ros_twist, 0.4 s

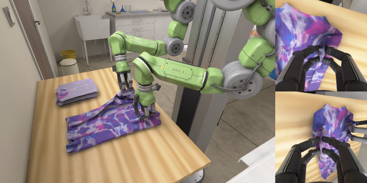R 276 -102 76, -2 45 -89, -6 89 45, 0, tips 19 -8 144, 18 8 144, -18 8 144, -18 -8 143. L 242 76 39, -2 0 -100, -33 95 0, 0, tips 18 10 144, 18 -6 143, -18 -8 144, -18 8 144. Base. Camera 437 542 518, -27 -78 -57, -95 32 1

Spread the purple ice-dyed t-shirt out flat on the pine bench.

right_twist: {linear: {x: 0.000, y: 0.000, z: 0.000}, angular: {x: 0.00, y: 0.00, z: 0.00}}
right_gripper: {position: 0.000}
right_thumb: {thumb_x: 0.000, thumb_y: 0.000, thumb_z: 0.000}
right_index: {index_x: 0.000, index_y: 0.000, index_z: 0.000}
right_middle: {middle_x: 0.000, middle_y: 0.000, middle_z: 0.000}
right_ring: {ring_x: 0.000, ring_y: 0.000, ring_z: 0.000}
left_twist: {linear: {x: -0.001, y: 0.007, z: 0.035}, angular: {x: -0.05, y: 0.09, z: -0.01}}
left_gripper: {position: 0.000}
left_thumb: {thumb_x: 0.000, thumb_y: 0.000, thumb_z: 0.000}
left_index: {index_x: 0.000, index_y: 0.000, index_z: 0.000}
left_middle: {middle_x: 0.000, middle_y: 0.000, middle_z: 0.000}
left_ring: {ring_x: 0.000, ring_y: 0.000, ring_z: 0.000}
cmd_vel: {linear: {x: 0.000, y: 0.000}, angular: {z: 0.000}}
